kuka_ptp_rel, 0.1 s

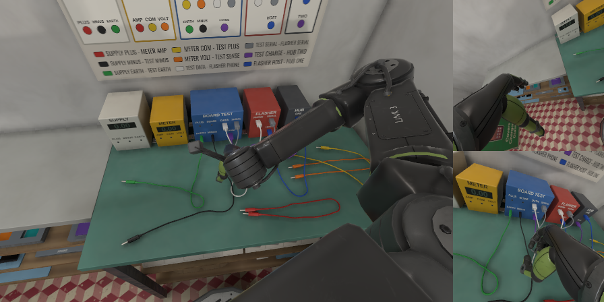R joints 87 52 -116 136 -150 88 -35, 405 -197 72, 21 24 -95, 73 -69 -1, 8, tips 18 30 106, 18 62 107, 6 44 74, -10 40 66, -21 40 59. L joints 110 96 -85 142 82 -81 46, 332 327 258, 0 -1 -100, -100 0 0, 96, tips 15 12 123, 21 -106 124, 4 -106 125, -13 -107 122, -28 -104 102. Torso joints 460. Base. Head -29 50. Camera 90 -37 575, 57 -32 -76, -49 -87 0

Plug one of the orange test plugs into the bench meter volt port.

R: PTP_REL {A1 0.84, A2 8.32, A3 -1.95, A4 1.57, A5 -3.26, A6 -6.56, A7 -5.70}
R: GRIP(10.0)
